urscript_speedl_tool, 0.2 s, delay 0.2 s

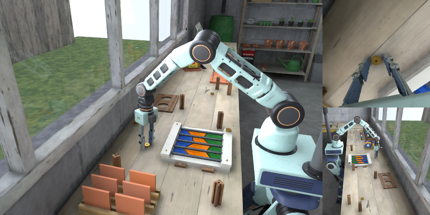R -63 684 1025, 0 100 -1, 71 1 70, 42. Base. Camera 708, 0 43 90, 100 -1 0

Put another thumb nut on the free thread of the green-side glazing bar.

speedl(in_tool([0.000, 0.000, 0.000, 0.00, 0.00, 0.00]), a=5)
rq_move(220)
set_base([0.000, 0.000, 0.00])
